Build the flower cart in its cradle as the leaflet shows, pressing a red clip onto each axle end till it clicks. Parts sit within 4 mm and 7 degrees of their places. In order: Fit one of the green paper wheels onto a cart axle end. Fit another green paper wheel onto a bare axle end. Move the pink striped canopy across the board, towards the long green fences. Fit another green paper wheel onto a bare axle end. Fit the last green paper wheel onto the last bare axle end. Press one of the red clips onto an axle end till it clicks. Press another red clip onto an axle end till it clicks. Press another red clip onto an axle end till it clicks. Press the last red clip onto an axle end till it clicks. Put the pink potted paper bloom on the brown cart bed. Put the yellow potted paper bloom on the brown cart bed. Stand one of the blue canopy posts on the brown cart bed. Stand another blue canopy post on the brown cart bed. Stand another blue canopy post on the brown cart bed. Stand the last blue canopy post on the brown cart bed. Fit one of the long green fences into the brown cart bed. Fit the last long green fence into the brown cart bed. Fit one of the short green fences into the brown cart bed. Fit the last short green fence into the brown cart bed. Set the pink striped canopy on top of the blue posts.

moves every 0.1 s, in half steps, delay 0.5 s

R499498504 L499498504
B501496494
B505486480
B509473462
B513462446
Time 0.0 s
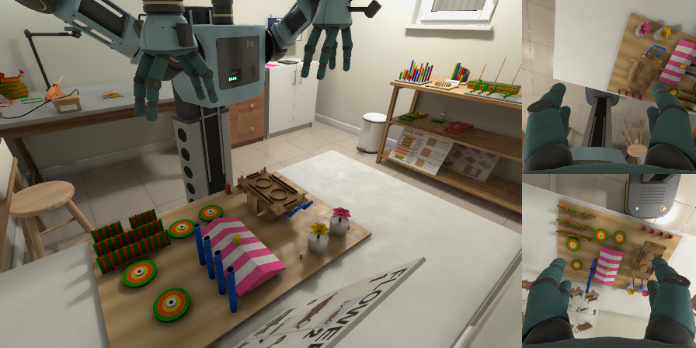C531 R464533371500600500562500578112t519434631i519566631m481566631r481434631e395484405 L538525412500600500438500422112t519566631i519434631m481434631r481566631e545485487

B514456438
B514456437
B512461444
B510471458
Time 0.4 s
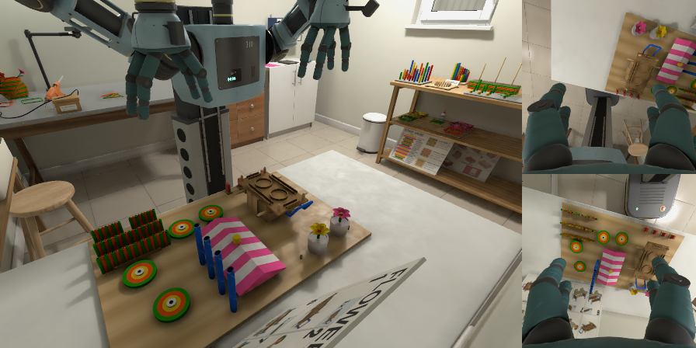C531 R459532370500600500565501576112t519434631i519566631m481566631r481434631e392484404 L534525408500600499435499424112t519566631i519434631m481434631r481566631e544485483

B505485478
hold
hold
hold
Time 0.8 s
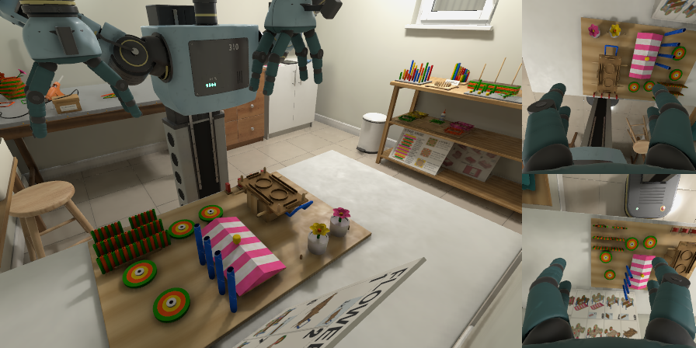C531 R429534352500600501577499564112t519434631i519566631m481566631r481434631e371484400 L509526377500600501423501436112t519566631i519434631m481434631r481566631e534485454

hold
hold
hold
hold
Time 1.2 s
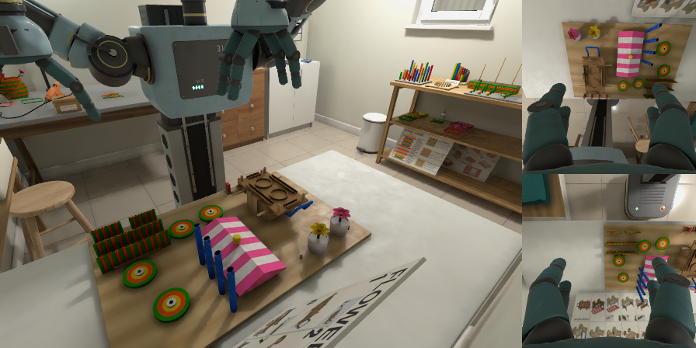C531 R419533350500600500580500560112t519434631i519566631m481566631r481434631e361484400 L501525370500600500420500441112t519566631i519434631m481434631r481566631e528485441

hold
hold
hold
hold
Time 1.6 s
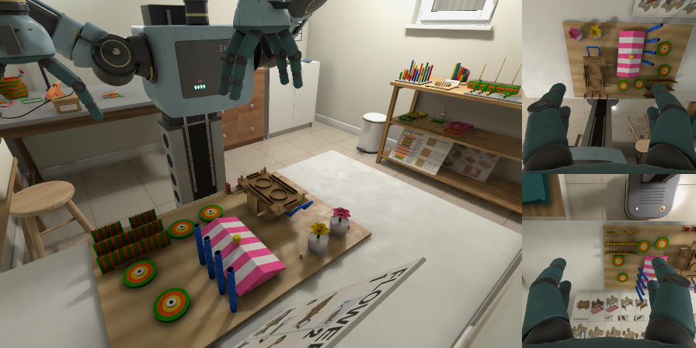C531 R419533350500600500580500560112t519434631i519566631m481566631r481434631e361484400 L501525371500600500420500440112t519566631i519434631m481434631r481566631e528485441

E504500
E524501
E555502
E589502
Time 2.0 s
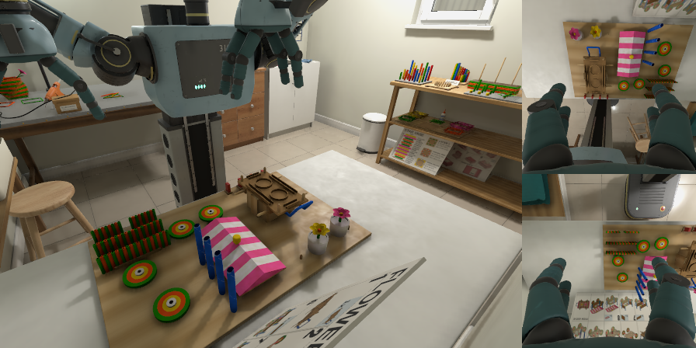C531 R419533351500600500580500560112t519434631i519566631m481566631r481434631e361484400 L501525371500600500420500440112t519566631i519434631m481434631r481566631e528485441

E612503
E617503
E600503
E567502
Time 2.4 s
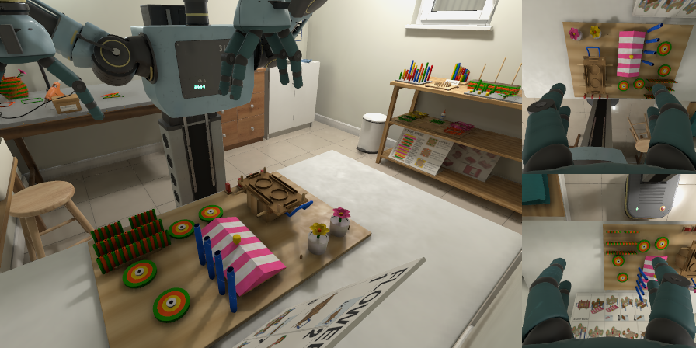C531 R419533350500600500580500560112t519434631i519566631m481566631r481434631e361484400 L501525371500600500420500440112t519566631i519434631m481434631r481566631e528485441

hold
hold
hold
hold
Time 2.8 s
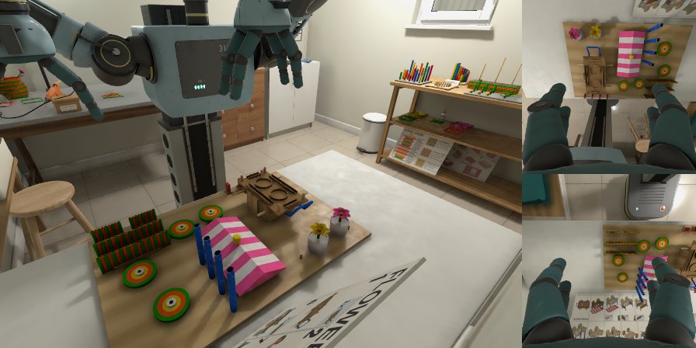C531 R419533350500600500580500560112t519434631i519566631m481566631r481434631e361484400 L501525371500600500420500440112t519566631i519434631m481434631r481566631e528485441

hold
hold
hold
R499502502
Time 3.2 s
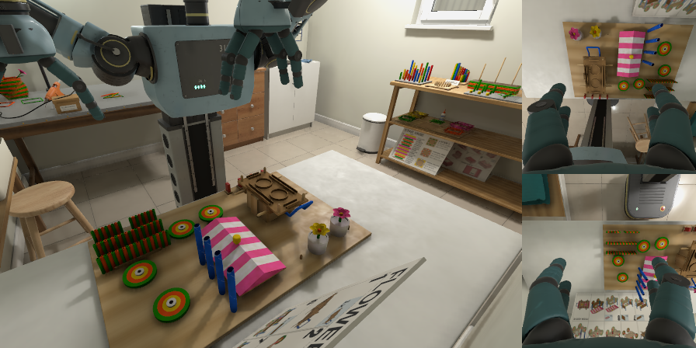C531 R419533350500600500580500560112t519434631i519566631m481566631r481434631e361484400 L501525371500600500420500440112t519566631i519434631m481434631r481566631e528485441

R497510494500498496500e490520490
R494526483500494488500e480546479
R497548468501490482500e470576464
R507570460501484478500e468606447
R529592454500476475500e478630430
R561608454499466474500e496648415
R598614461495456476500e523654400
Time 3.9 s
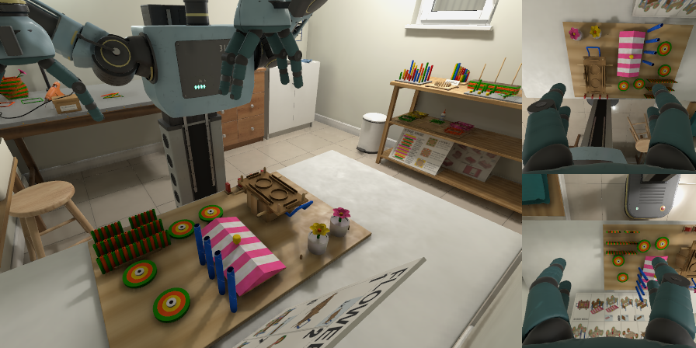C531 R419534350501600500580499560112t519434631i519566631m481566631r481434631e361484400 L501525371500600500420500440112t519566631i519434631m481434631r481566631e528485441

R636612472491446479500e553652395
R665598486484440484500e581634390
R682580500479436488500e605608396
R683558515474436492500e613584410
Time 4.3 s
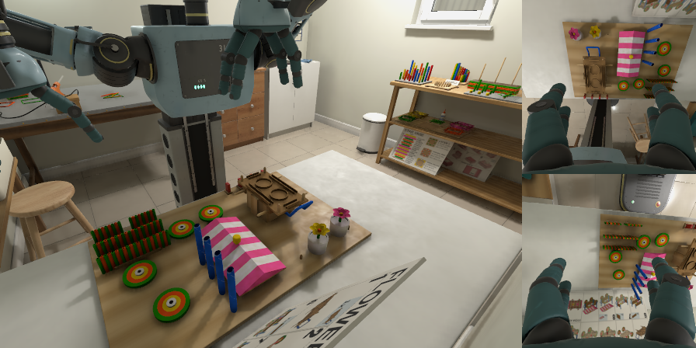C531 R420545343513599502574489567112t519434631i519566631m481566631r481434631e356498394 L501525371500600500420500440112t519566631i519434631m481434631r481566631e528485441

R671538524472440496500e613554424
R643522528474450497500e600534442
R605512525479462497500e576516460
R565504519e547512478
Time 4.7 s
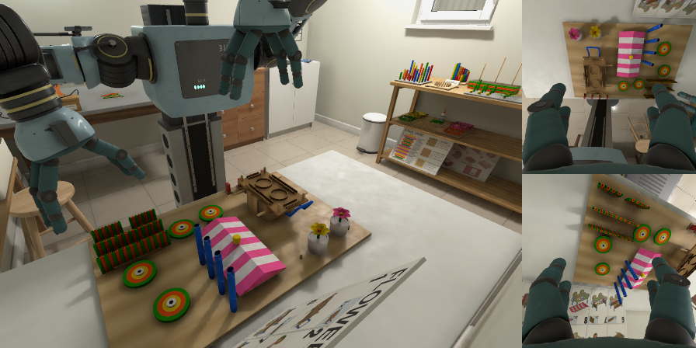C531 R439562338523597504552485584112t519434631i519566631m481566631r481434631e362521378 L501525370500600500420500440112t519566631i519434631m481434631r481566631e528485441

R533500512492488498500e522502490
Re509502496
hold
hold
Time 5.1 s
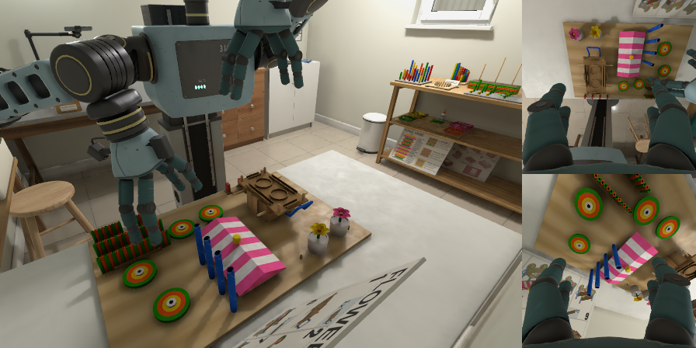C531 R465568341524597499523495597112t519434631i519566631m481566631r481434631e379532365 L501525371500600500420500440112t519566631i519434631m481434631r481566631e528485441

hold
hold
hold
R500498504
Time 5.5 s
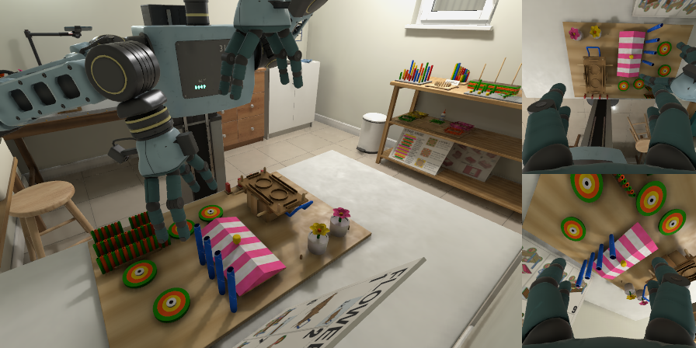C531 R470569342525597496516499599112t519434631i519566631m481566631r481434631e384533362 L501525371500600500420500440112t519566631i519434631m481434631r481566631e528485441

hold
R501498505
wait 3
L496516511495524497500t500494500i500506500m500506500r500494500
L490534517488550493500t500488500i500512500m500512500r500488500
L484554523483578490500t500488500i500512500m500512500r500488500
L483564525480596486500t500489500i500511500m500511500r500489500
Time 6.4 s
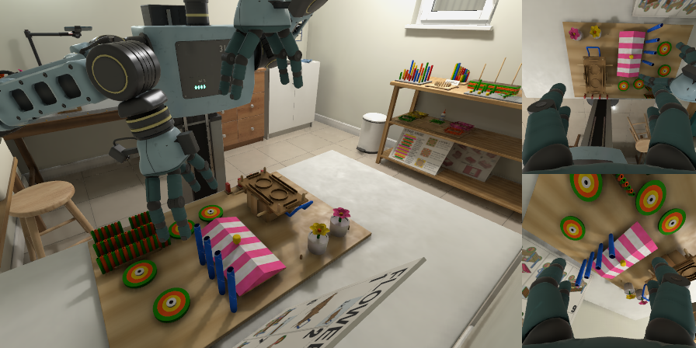C531 R471569342525597496516500599112t519434631i519566631m481566631r481434631e384533362 L501525371500600500420500440112t519566631i519434631m481434631r481566631e528485441

L481568526479604484500t500489500i500511500m500511500r500489500
L479570525480608479500t500490500i500511500m500511500r500489500
R499498502 L478572522482608476500i500512501m500512501r500488501e538512515
L479572520482608471500i500503500m500503500r500497500
L478570518484606468500t500492499i500512499m500512499r500488499
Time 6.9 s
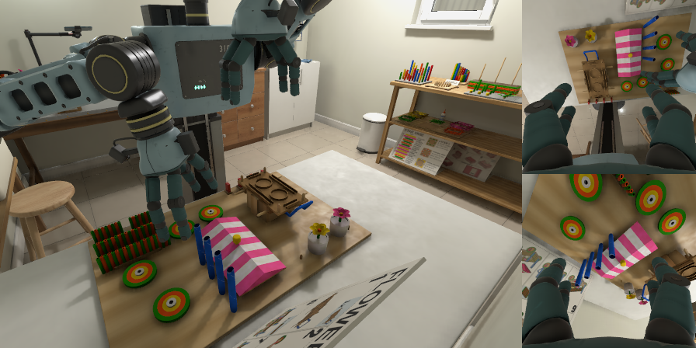C531 R471569342526597496516499599112t519434631i519566631m481566631r481434631e385534362 L500529372502600495410500457096t519556631i519443631m481443631r481557631e532485443

L478570515483604465500t500481498i500526496m500526496r500474496
L477568512485604462500t500501500i500499499m500499499r500501499
L475566511485602457500
L472564509487602454500r500515501
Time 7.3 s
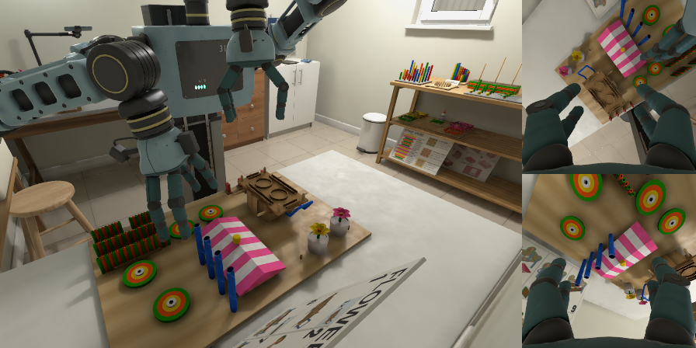C531 R471569342526597496516499599112t519434631i519566631m481566631r481434631e384533362 L497540375507598482401509511072t519544631i519455632m481455632r481545632e539486446

L469564510489600450500i500492500m500492500e481502485
L466564508489598447500
L466562508491596444500
L463562509491594439500
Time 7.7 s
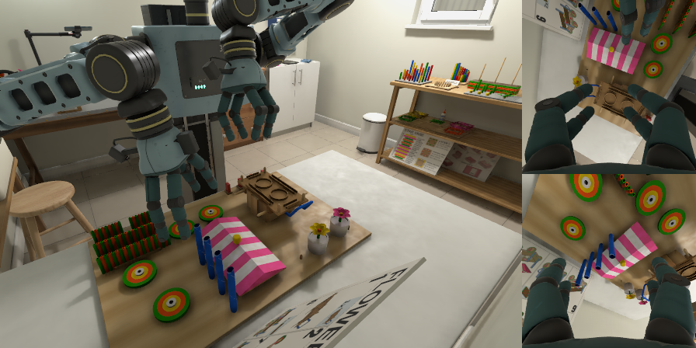C531 R471569342526597496516499599112t519434631i519566631m481566631r481434631e384533362 L494551376511594468425528560044t519532630i519472630m481472630r481528630e542488447

L460560509493592436500
L456560509492590433500
L453560510493588432500
L452562512493584427500
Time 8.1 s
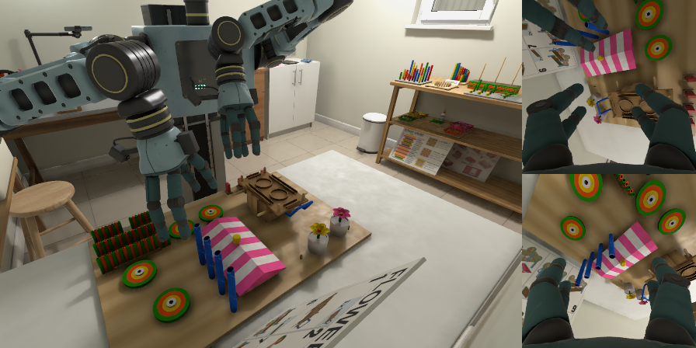C531 R471569342525597496516500599112t519434631i519566631m481566631r481434631e384533362 L489561377514589456476546585069t519543631i519458631m481458631r481542631e540489445

L451564513495582424500e429536459
L450566515494580421500e444568452
L450570515495574424500e464596450
L458570513495558440500e475600456
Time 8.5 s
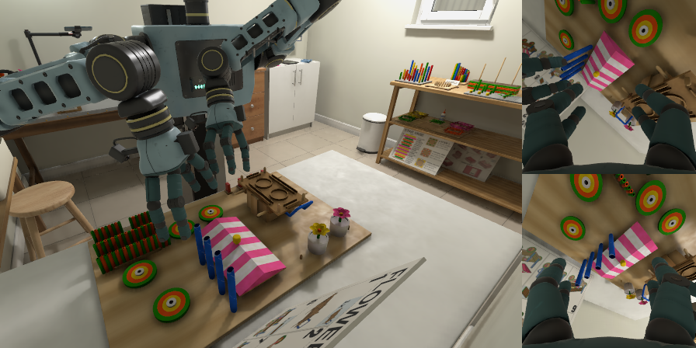C531 R471569342525597496516500599112t519434631i519566631m481566631r481434631e384533362 L484571377518581444535548580069t519543631i519457631m481457631r481543631e532489441

L471566511498538460500e482590467
L482550508498520478500e496568479
L492532507500510488500e504546489
Le506530494
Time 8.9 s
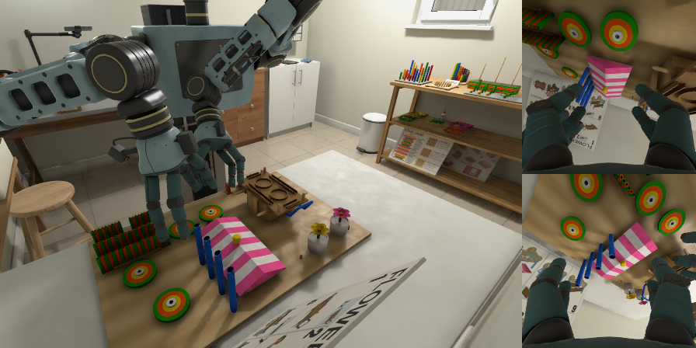C531 R470569342525597496516500599112t519434631i519566631m481566631r481434631e385533362 L476581378521572433581526553069t519543631i519457631m481457631r481543631e521492435

hold
hold
hold
hold
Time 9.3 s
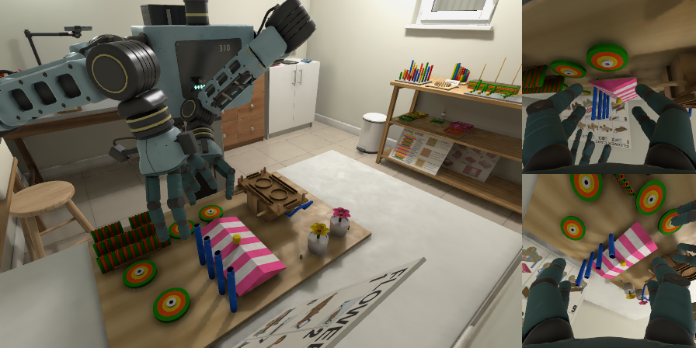C531 R471569342525597496516500599112t519434631i519566631m481566631r481434631e385533362 L471591379521565427596502529069t519543631i519457631m481457631r481543631e517506429

hold
hold
L501498505
hold
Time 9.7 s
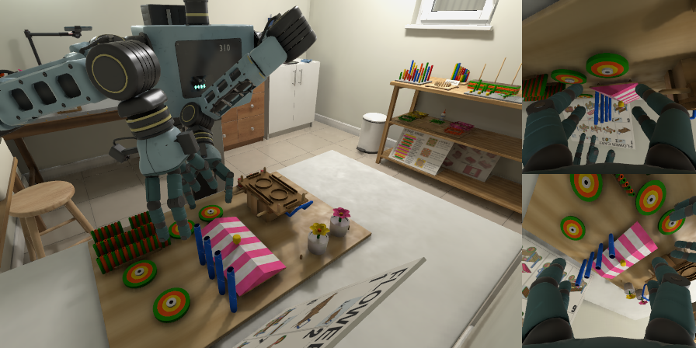C531 R471569342525597496516500599112t519434631i519566631m481566631r481434631e385533362 L470593380521564426596500527069t519543631i519457631m481457631r481543631e518510428

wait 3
L497516501e502522497
L495534501e506544494
L495542501e508558493
L496538502e507552495
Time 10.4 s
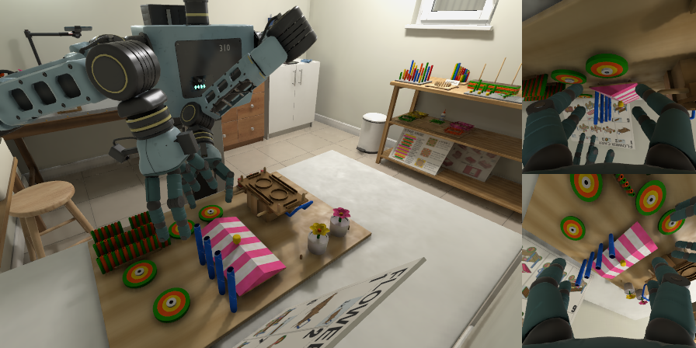C531 R471569342525597496516500599112t519434631i519566631m481566631r481434631e385533362 L470593380521564426596500528069t519543631i519457631m481457631r481543631e518510428

Le508534498
L501512503
hold
hold
hold
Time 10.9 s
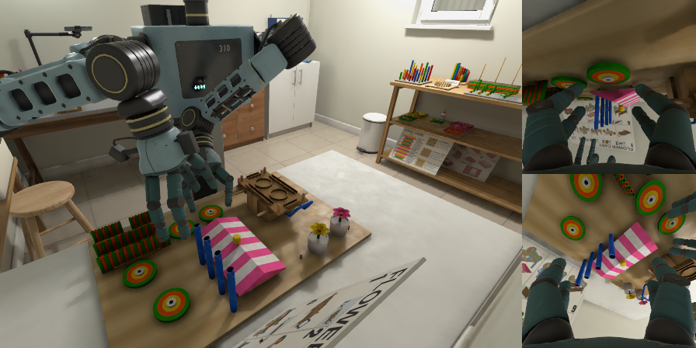C531 R471569342526597496516500599112t519434631i519566631m481566631r481434631e385533362 L470596380521564427596500528069t519543631i519457631m481457631r481543631e518515427

hold
L501500503
Le511512501
L501502503
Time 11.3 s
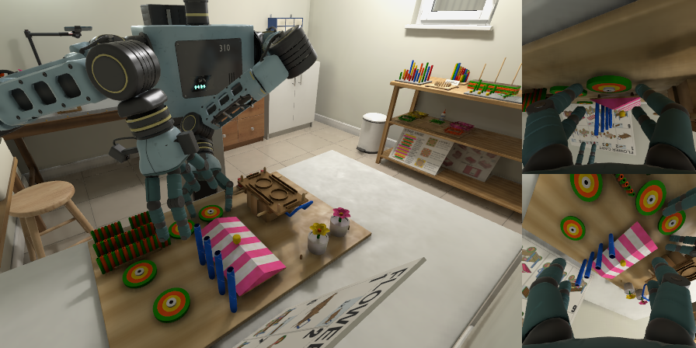C531 R471569342525597496516500599112t519434631i519566631m481566631r481434631e385533362 L470599380521564426596500528069t519543631i519457631m481457631r481543631e519519427

hold
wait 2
L499498502t500494500i500506500m500506500r500495500
Lt500488500i500512500m500512500r500489500
Lt500499500i500503500m500502500r500498500
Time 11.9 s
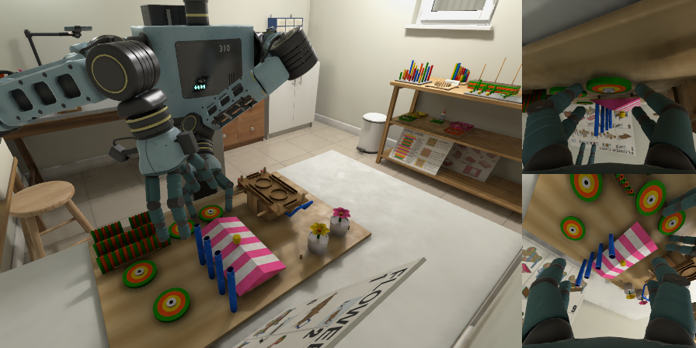C531 R471569342526597496516500599112t519434631i519566631m481566631r481434631e385534362 L470600380521564426596500528069t519543631i519457631m481457631r481543631e520520427

Lt500497500i500507500m500506500r500494500
Lt500498500i500506500m500504500
Lt500495499i500507499m500506499r500494499
hold
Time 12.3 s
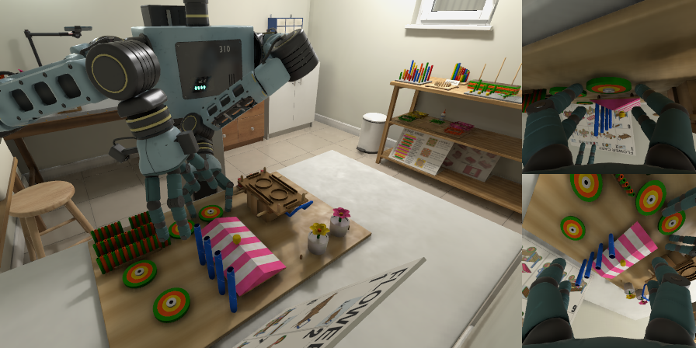C531 R471569342526597496516500599112t519434631i519566631m481566631r481434631e385534362 L470600380521564426596500528066t518541631i519458631m481459631r481541631e520521427

L501496503t500495499i500507499m500504499r500496499
L501482503m500502500
L502462504499500502500t500496500i500507500
L506434506498498508500
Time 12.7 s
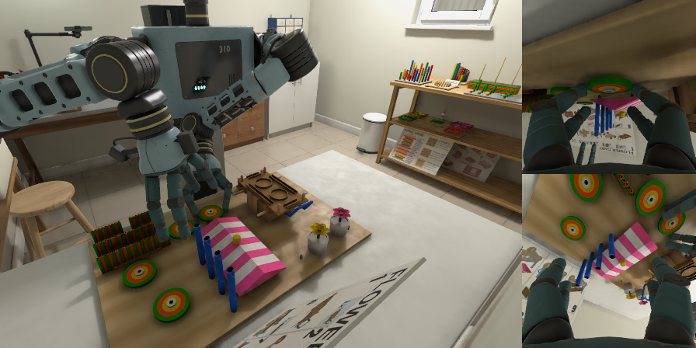C531 R471569342525597496516500599112t519434631i519566631m481566631r481434631e385534362 L470600380521564426596500528057t518537631i519463631m481466631r481535631e520521427

L514408508499494518500
L532388516499482538500e599454536
L553380528500472560500
L574392540504462578500
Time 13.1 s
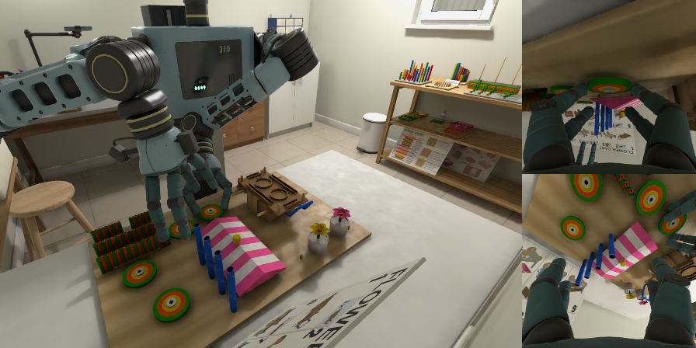C531 R471569342525597496516500599112t519434631i519566631m481566631r481434631e385534362 L470599380521564426596500528056t518536631i519464631m481470630r481531630e520520427

L588412548505456588500
L597436553510452591500
L597456555514448593500
L597474560519448592500
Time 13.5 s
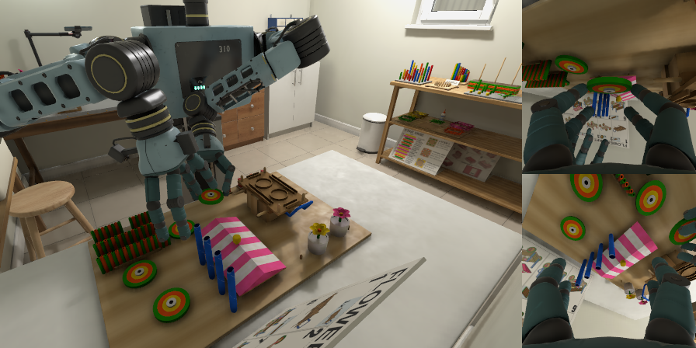C531 R470569342526597496516499599112t519434631i519566631m481566631r481434631e385534362 L472585381517566427594511532056t518536631i519464631m481470630r481530630e527514430

L596486562523446589500
L593498562528446588500
L593508562532444585500
L589516562538444584500
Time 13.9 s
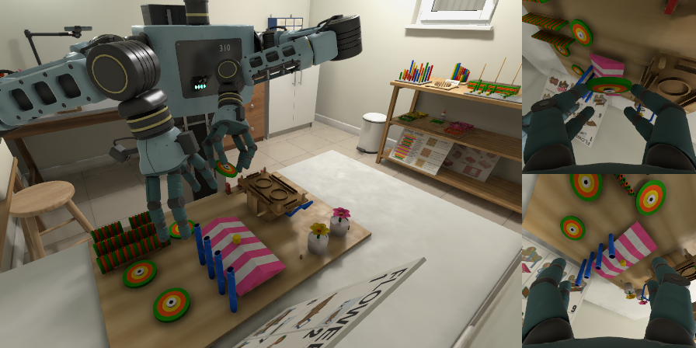C531 R471569342526597496516499599112t519434631i519566631m481566631r481434631e384533362 L485572388501573432571548552056t518536631i519464631m481470630r481530630e552512444

L586524563541444581500
L582534563547444580500
L578546561549444576500
L573564558552444574500
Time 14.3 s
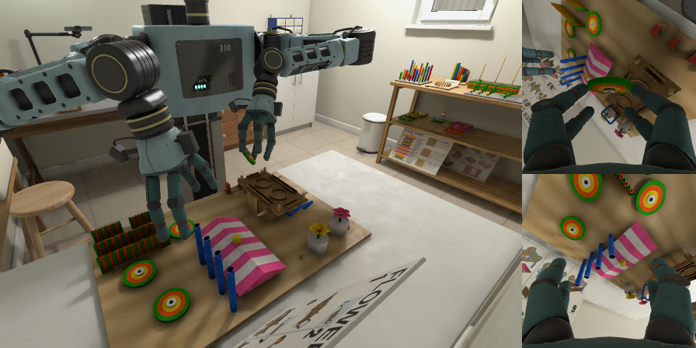C531 R471569342526597496516499599112t519434631i519566631m481566631r481434631e384533362 L499570397483577439526563573056t518536631i519464631m481470630r481530630e571519468

L563582552554446567500
L544592539545458551500
L526594527531472534500
L513584514
